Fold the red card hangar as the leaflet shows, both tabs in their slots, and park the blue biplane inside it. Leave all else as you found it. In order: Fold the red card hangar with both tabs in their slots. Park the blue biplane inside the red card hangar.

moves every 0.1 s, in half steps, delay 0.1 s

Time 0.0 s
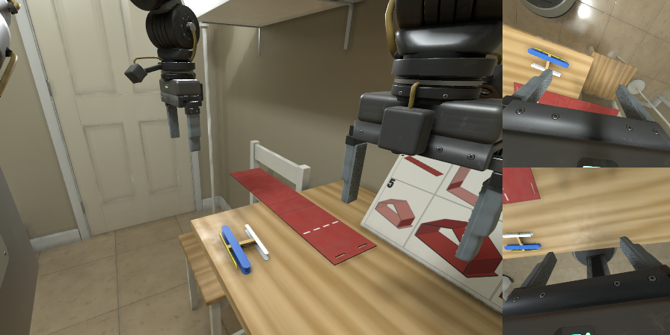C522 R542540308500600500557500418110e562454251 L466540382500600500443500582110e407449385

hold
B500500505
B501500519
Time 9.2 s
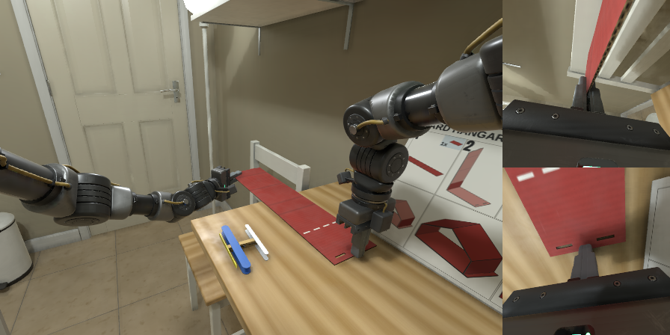C522 R560594358500600501588500547000e564502302 L491595468557500582500600501002e412569370

L503448500520500510500e479482515
L506426495528500514500e474480519
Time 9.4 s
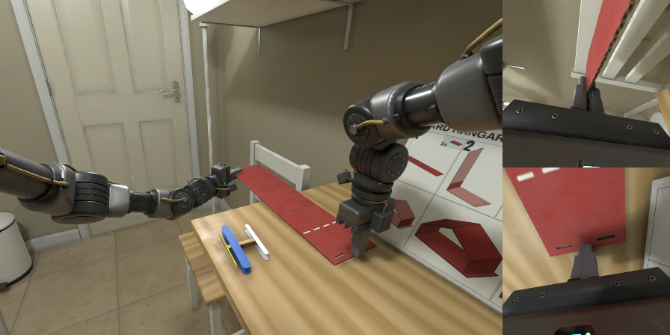C522 R560594358500600501588500547000e564501302 L491590468557497582496600506002e409567372

L509410491536500518500e471478518
L513400483540502521500e471474521
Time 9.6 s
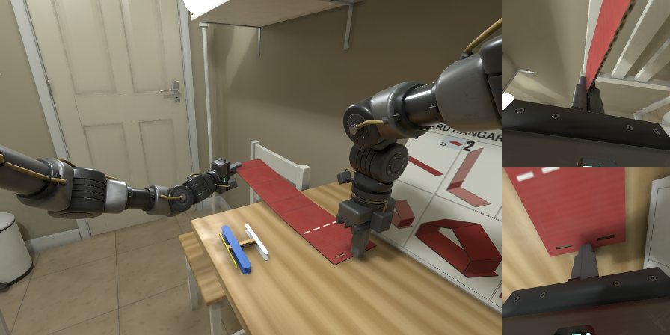C522 R560594358500600501588500547000e564502302 L492582467557492582491598515002e406565374

L516400478540502521500e474472522
L520404470537502520500e475472520
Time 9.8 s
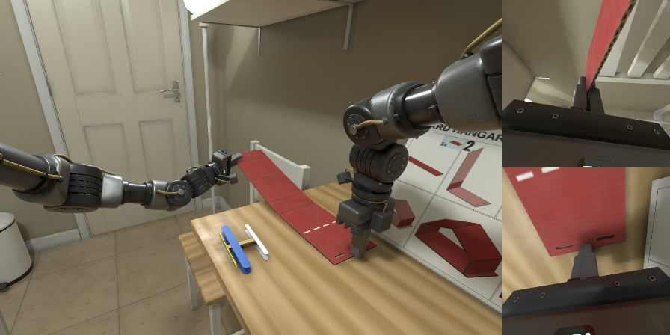C522 R560594358500600501588500547000e564501302 L493572465557486581484595528002e404563376

L524406465540502521500e480472520
L527410458540502521500
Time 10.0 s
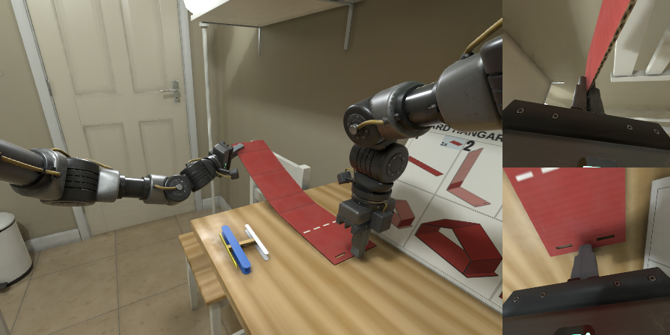C522 R560594358500600501588500547000e564501302 L494562462558480579478589540002e402560378

L530412453537502520500
L533416446537502520500
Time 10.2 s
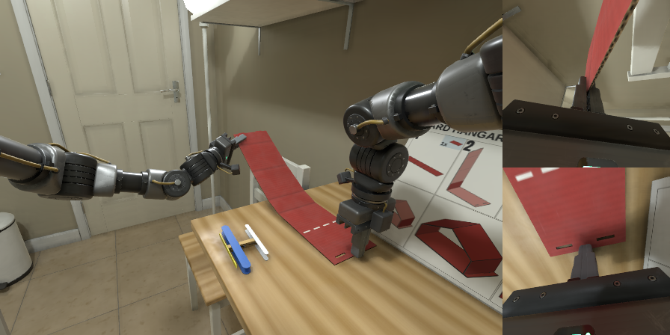C522 R560594358500600501588500547000e564501302 L497553457560473575472581551002e400558379

L536420441537502520500
L538424437540502521500e497474517
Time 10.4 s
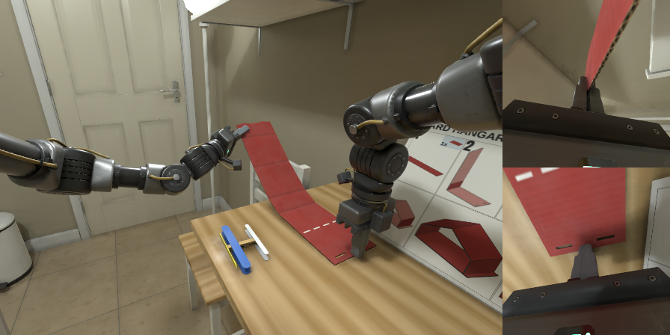C522 R560594359500600501588500547000e564501302 L500545452562469572466572561002e400556380

L540430433540502521500e500472517
L544436428538502522500
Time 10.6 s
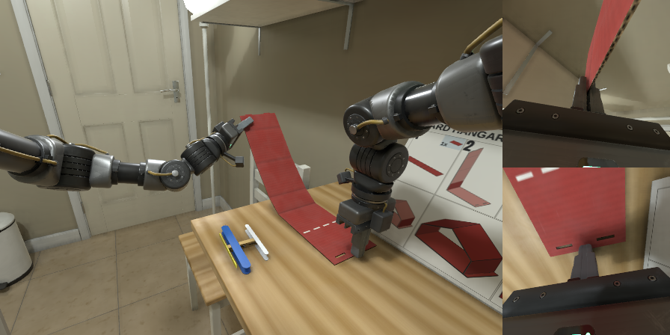C522 R560594359500600501588500547000e564501302 L502539447564465569463564567002e400555381

L546440424537502520500
L548446420537502520500
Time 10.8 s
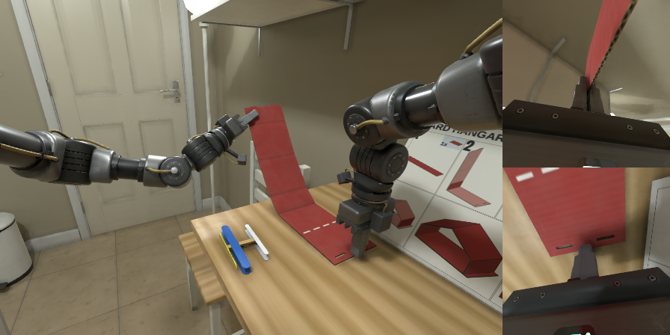C522 R560594359500600501588500547000e564501302 L507531438567460562458549576002e401551383

L552454415538502522500
L554464414538502522500e523484511
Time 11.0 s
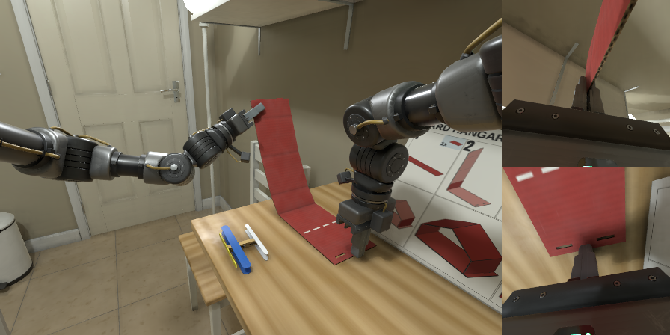C522 R560594359500600501588500547000e564501302 L511525430570458557455535582002e402550384

L554472414538502522500e524486510
L548486420540502521500e522490506
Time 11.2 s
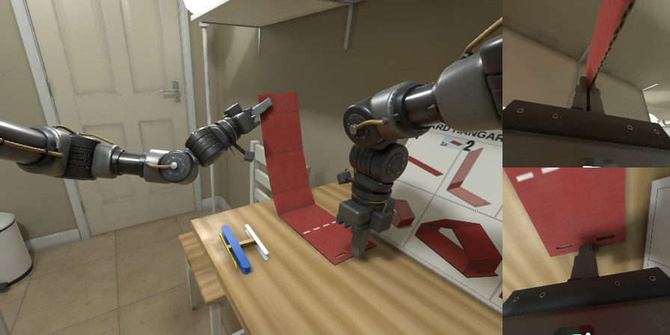C522 R560594359500600501588500547000e564501302 L515522423573456553453525585002e403550384

L542504432537502520500e517496503
L534530448537502520500e510500500
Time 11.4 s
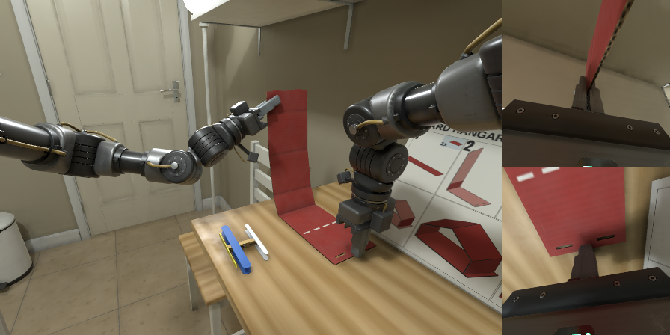C522 R560594359500600501588500547000e564501302 L520520413577455545452506587002e406548385

L524550462537502520500
L516550481538500522500
